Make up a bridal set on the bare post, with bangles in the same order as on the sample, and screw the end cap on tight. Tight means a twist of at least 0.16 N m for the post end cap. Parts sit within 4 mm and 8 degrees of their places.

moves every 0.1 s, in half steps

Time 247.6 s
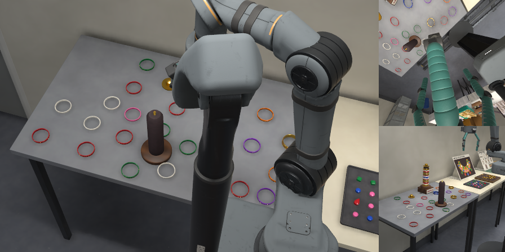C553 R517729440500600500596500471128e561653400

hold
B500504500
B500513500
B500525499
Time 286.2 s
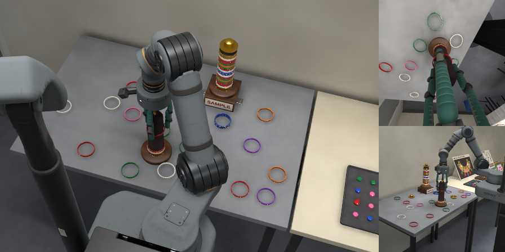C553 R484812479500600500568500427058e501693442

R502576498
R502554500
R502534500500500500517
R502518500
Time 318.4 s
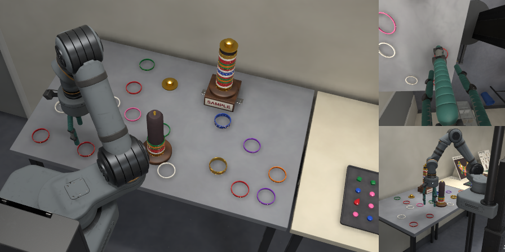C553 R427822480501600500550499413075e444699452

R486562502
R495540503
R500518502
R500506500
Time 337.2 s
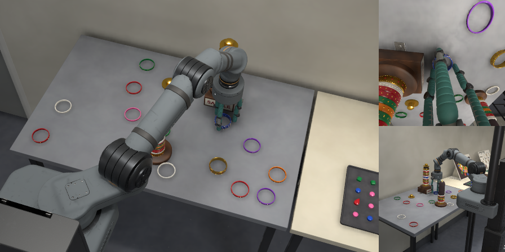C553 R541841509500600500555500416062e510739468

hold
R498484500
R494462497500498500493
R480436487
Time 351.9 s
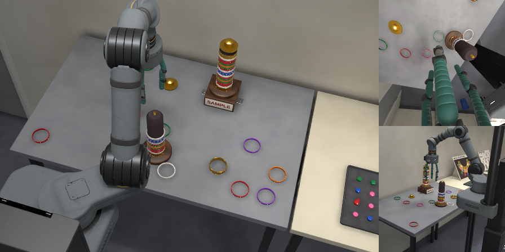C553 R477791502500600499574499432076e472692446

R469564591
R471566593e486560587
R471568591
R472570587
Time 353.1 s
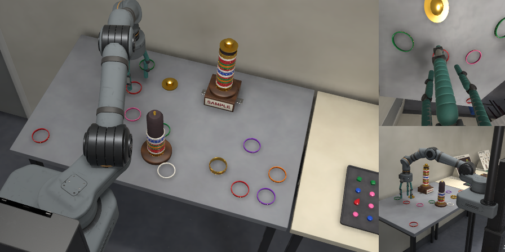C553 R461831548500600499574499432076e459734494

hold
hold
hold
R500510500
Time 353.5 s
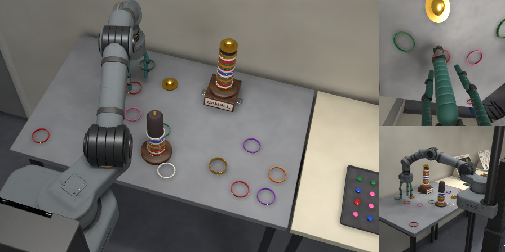C553 R462832548500600500574500432076e459735494

R500522500
R500536502
R498542502
R498536500
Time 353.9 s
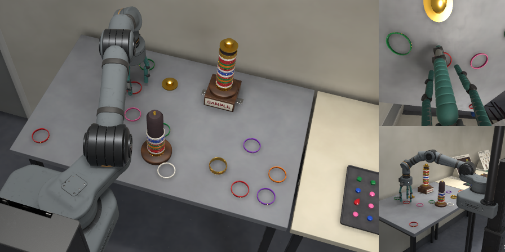C553 R461839548500600500574500432076e459739495

R500522500500500500479
R502512500
R502508502
hold
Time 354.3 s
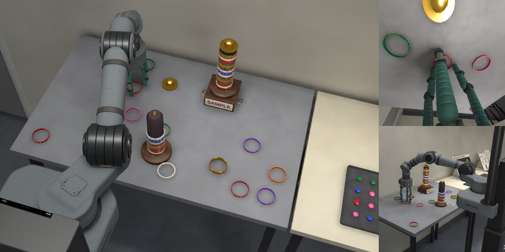C553 R462842548500600500574500432059e459741496

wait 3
R500500500500500500495
hold
hold
R501480496
R501458490
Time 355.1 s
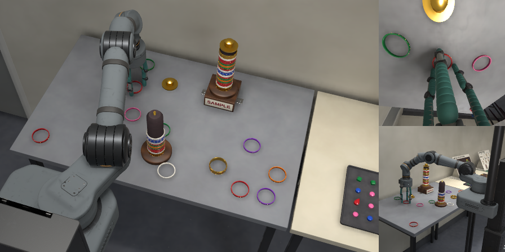C553 R462841548500600500574500432059e459740495

R510434471
R517420448
R522414432
R522418426498500502500e526418431
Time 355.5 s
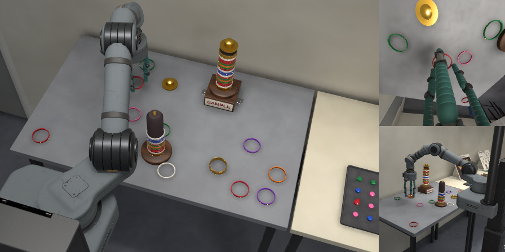C553 R465825539501600501574500433059e463723485

R525422423e526426429
R525424421e524432427
R525426421
R528428419
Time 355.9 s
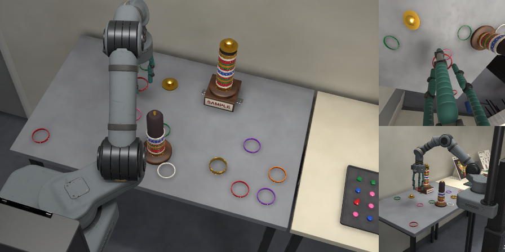C553 R470808522500600502574501432059e468708468

R528430417
R528432415
R528436415
R528438413
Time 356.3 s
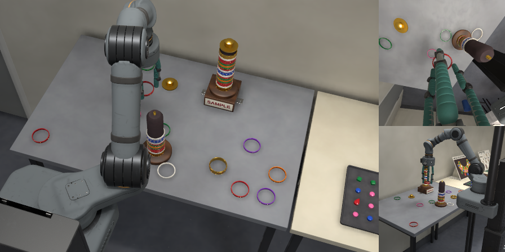C553 R476793505500600501574501433059e472695450

R529440411
R529446409
R528460413
R525478423
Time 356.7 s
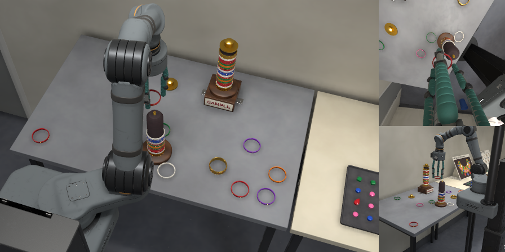C553 R482782486500600501574501433059e475687430

R517502448
R510518475
R503516492
hold
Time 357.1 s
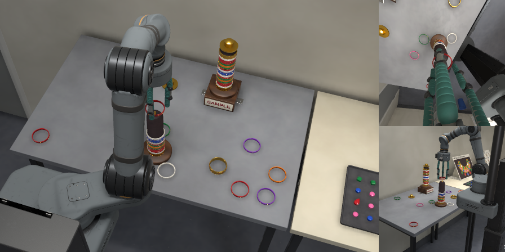C553 R484784478500600500574500433059e475686425

hold
hold
hold
hold
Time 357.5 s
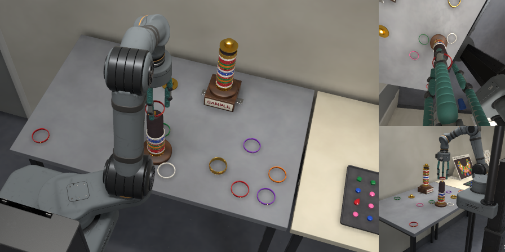C553 R484783478500600500574500433059e475686425

R502500500
hold
hold
R500500502
hold
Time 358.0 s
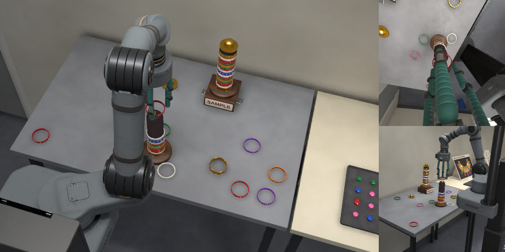C553 R485783479500600500574500433059e476686425

hold
R500514500
R500528500
R500540500
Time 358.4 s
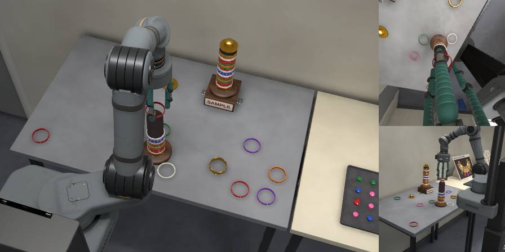C553 R485786479500600500574500433059e476687426

R500548500
R500560500
R500568500
R504572503
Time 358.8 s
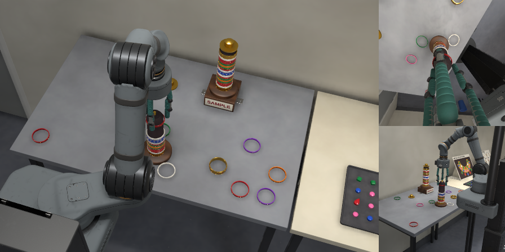C553 R484799479500600499574500433059e477689432

R504568503
R504550503
R504532503500500502517e508518513
R504518503
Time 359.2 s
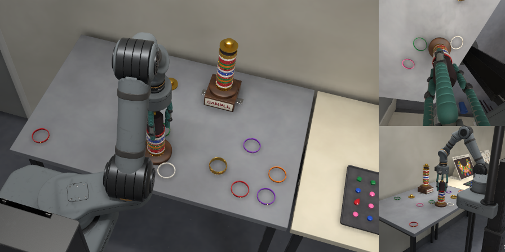C553 R484810479500600500574500433061e478694438

R502508500
hold
hold
hold
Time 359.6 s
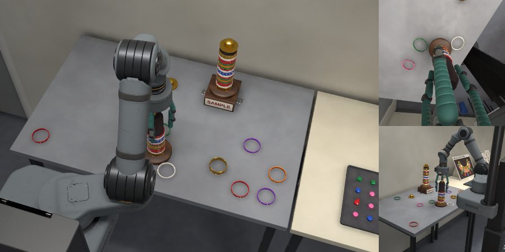C553 R485811479500600500574500432076e478694439

hold
hold
R500480500
R500456500
R500426500
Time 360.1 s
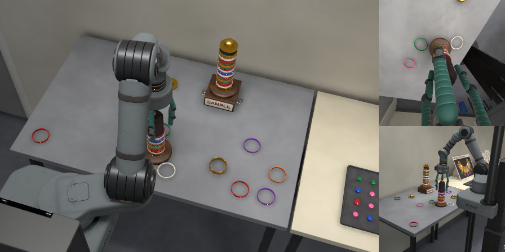C553 R485807479500600500574500432076e478692436

R498406498
R498396500
R500402502498500500460
R498428514500500500460
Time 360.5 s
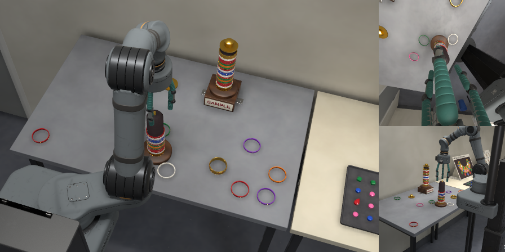C553 R485786479500600501574500432076e476687425

R495458534500500500460
R493492564502500498460
R489518591506500499460
R485534605508500499460
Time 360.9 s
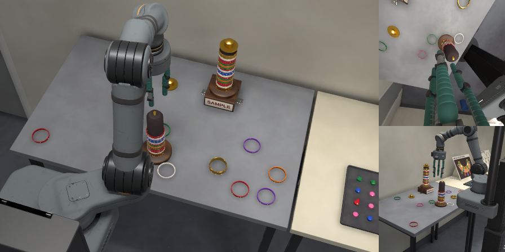C553 R483782491500600503574502432045e475688434

R487540605508500497463
R488544603508500497500
R488546601510500497500
R488548601510500497500
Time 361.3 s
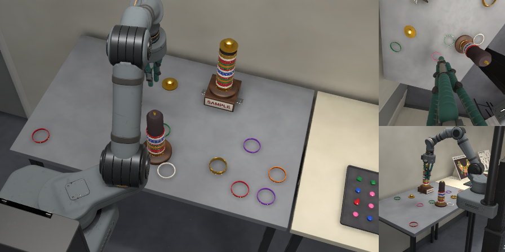C553 R480791513502600508574504432009e473696452

R488550601510500497500e494554574
R488552601510500497500e492558572
R488552599510500497500
R488554599510500497500
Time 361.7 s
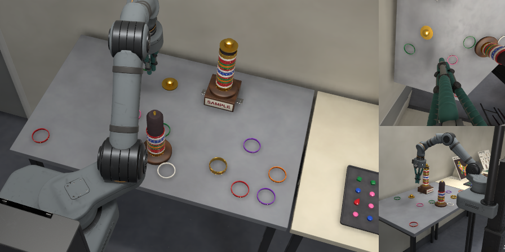C553 R478802534503599513574507433006e471708469

R486554599510500497500
R488556599512500498500
R488556597512500498500
R488558597510500499500
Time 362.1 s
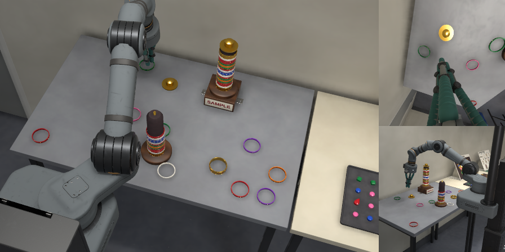C553 R475814555504598519574510433006e467723485

R489560595510500497500
R489562589510500497500
R491556579510498497500
R494544556
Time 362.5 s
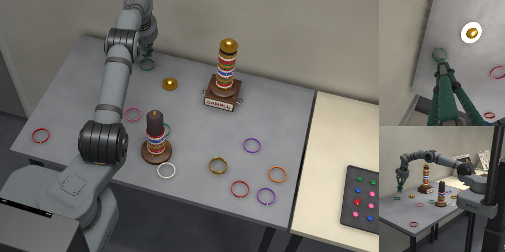C553 R473827573504597523574513434006e462743498

R498532532
R502516516504500499500
hold
hold
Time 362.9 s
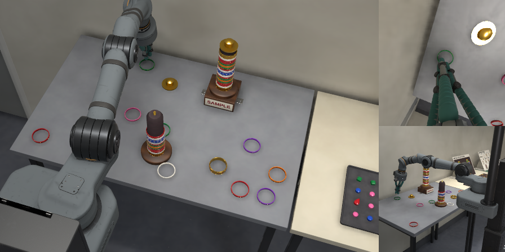C553 R473831577505597525574513434006e459750500

hold
hold
hold
R498512498500502500500
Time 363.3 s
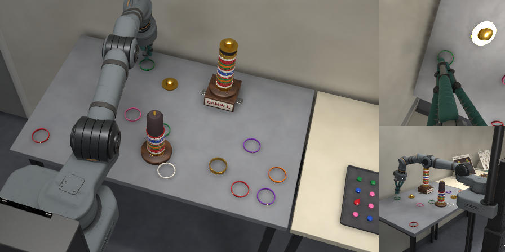C553 R473831577505597526574514434006e459750500

R497524495498504502500
R497540495
R498546500
R502538500
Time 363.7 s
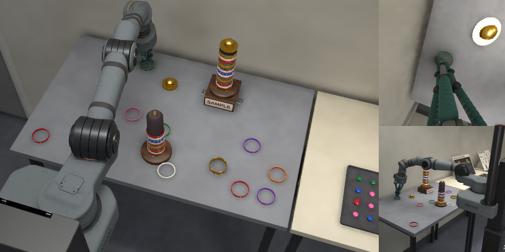C553 R472838576505597524573513433006e459755501

R500524498
R497512490498500500500
R497504477494500501500
R496500469490500503500
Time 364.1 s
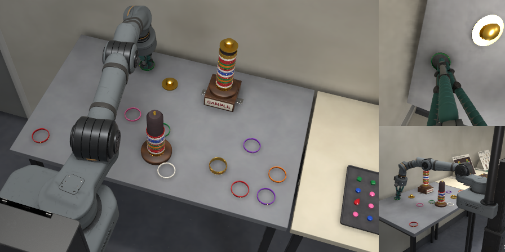C553 R472842574505597523573512433006e459755501

R495500465490500503500
R493502465490500503500
R493502463488500502500
R493500463488500502500e505492495
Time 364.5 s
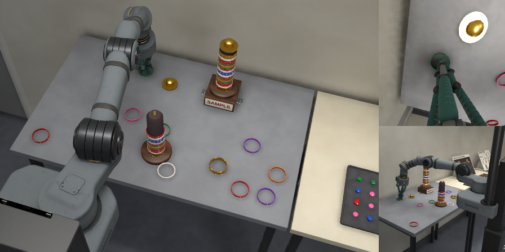C553 R471842566503599515573508432006e460751500

R493502463490500503500
R497502461490500503500
R495500465490500503500
R492500469490500503500
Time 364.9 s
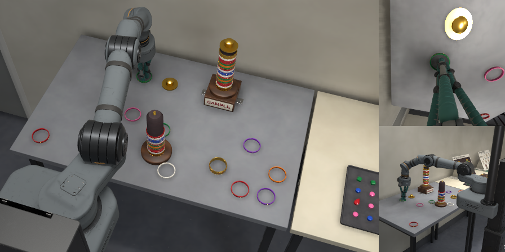C553 R469842559501600507573504431006e461748498

R495498475490500501500
R500488486494500501500
R500476498
R501462506496500501500
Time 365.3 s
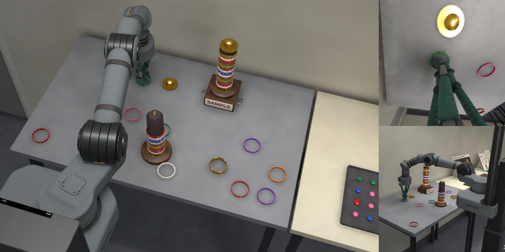C553 R469840555500600503573502431006e462745498

R500454512494500501540
R498464512496500501540
R499478506498500500540
R502490500498500500540
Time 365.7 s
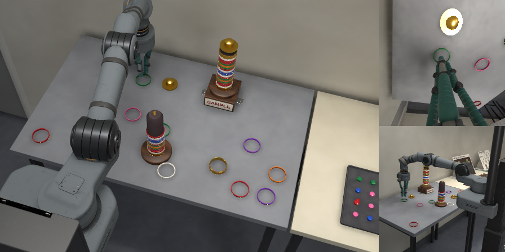C553 R469832557500600500573500431020e460746500

R500496500500500500540
R500500500500500500540
R500500500500500500538
hold
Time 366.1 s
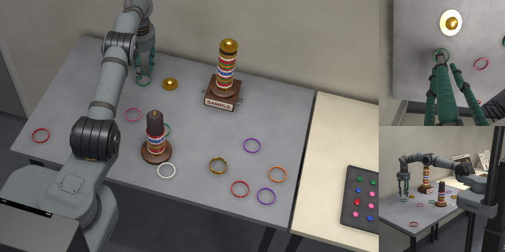C553 R469831558500600500573501431050e460746500

hold
hold
hold
hold
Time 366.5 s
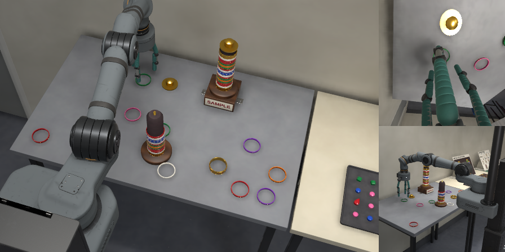C553 R469831558500600500573500431075e460746500

hold
R502510500
R504522501
R504536501
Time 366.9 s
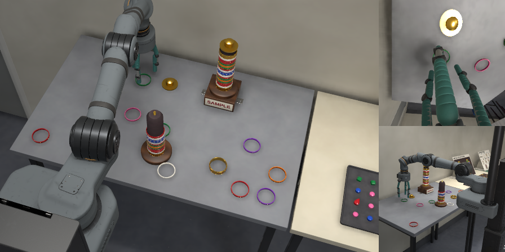C553 R469834557500600500573500431075e460748500

R502542502
R500536502
R500522502500500498479
R500512502
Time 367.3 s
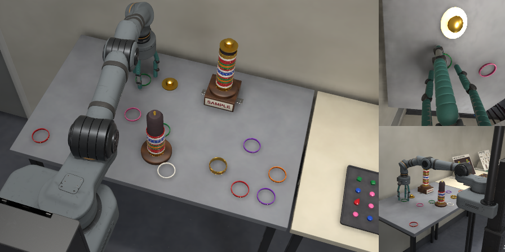C553 R470841558500600500573500431075e459753501

R500508500500500500500
hold
hold
hold
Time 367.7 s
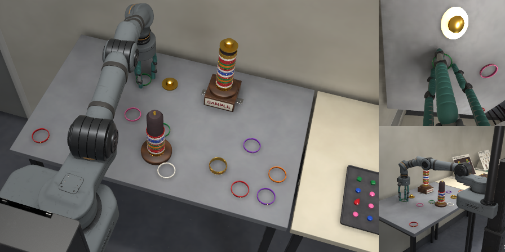C553 R470842558500600500573500431058e459755501

hold
hold
R500482498
R501462492
R506440471
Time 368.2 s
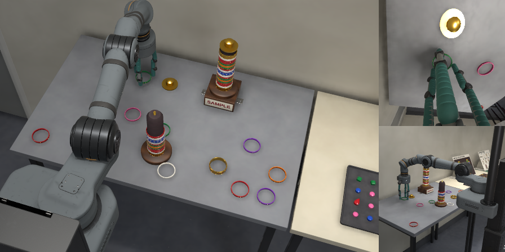C553 R470837557500600500573500431058e460750500

R509426447
R514420431e530390444
R513424423
R513428421
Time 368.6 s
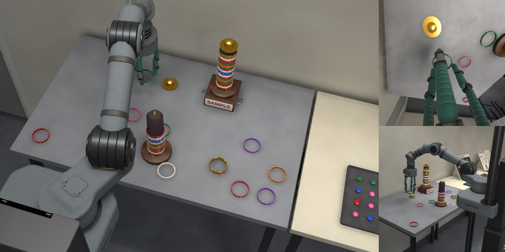C553 R473820542500600502573501431058e466726489

R513432421
R515434419
R515434419
R516436417
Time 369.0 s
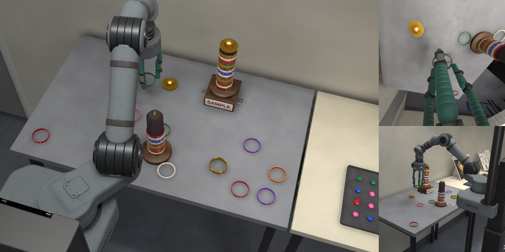C553 R476805525500600502573501431058e469708473

R514438417
R514440415
R516440415
R516442413
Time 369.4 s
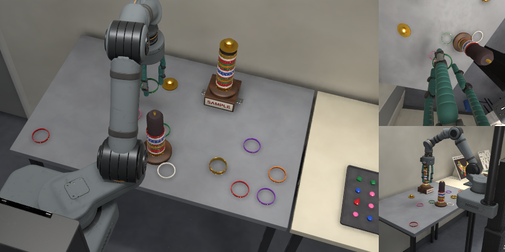C553 R479792507500600502573501431058e472695455

R516446413
R516450411
R517456409
R516468413
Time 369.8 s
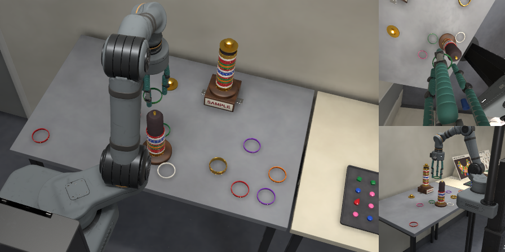C553 R483782488500600502573501431058e473687435

R515484425
R511504451
R505518478
R503514494
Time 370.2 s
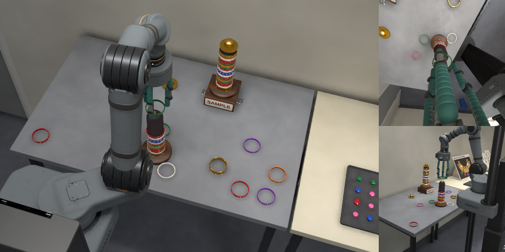C553 R485783479500600500573500431058e474685425

R500504500
hold
hold
R500514502
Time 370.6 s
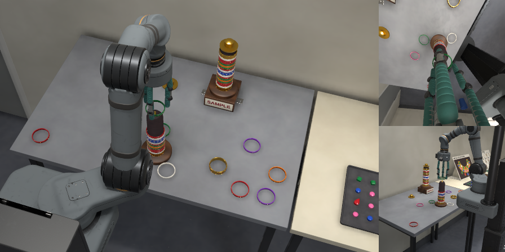C553 R485783479500600500573500431058e474685426

R500528500
R500540500
R500544500
R500554500
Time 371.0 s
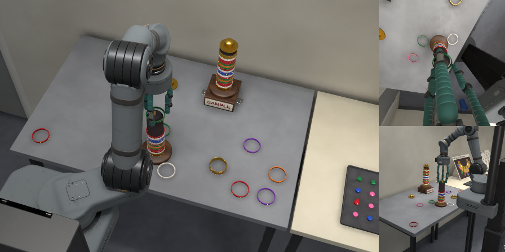C553 R484793478500600500572500431058e475686429

R500562500e513516526
R504566501
R504562501
R502546500
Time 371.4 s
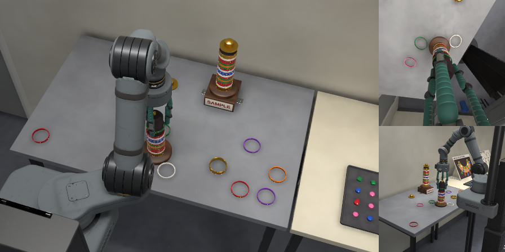C553 R484806478500600500573500431058e477690436

R502530500500500500518
R504516501
R502508500
hold
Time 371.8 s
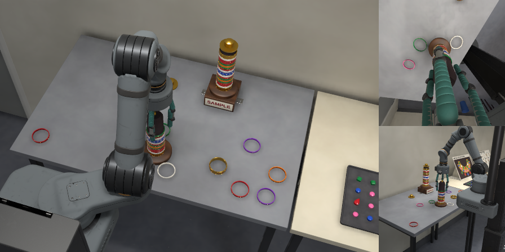C553 R485809478500600500572500431075e478692439

hold
R500500500
hold
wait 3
R500480500
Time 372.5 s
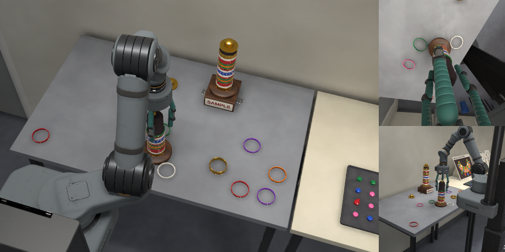C553 R485809478500600500572500431076e477692439

R500456500
R500424500
R500404500
R500400500
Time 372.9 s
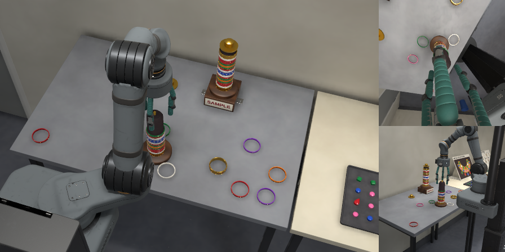C553 R485792478500600501572500431076e476687430

R502410498
R519438497
R544470492
R573502484
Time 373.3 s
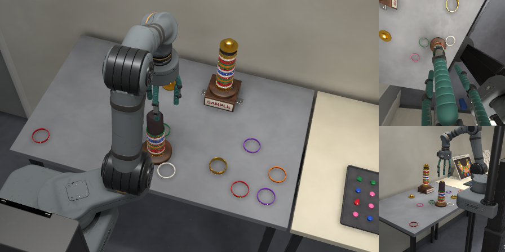C553 R491780477500600500572500431076e475685424

R594524479500500500500
R602536478
R602540478
R600544480
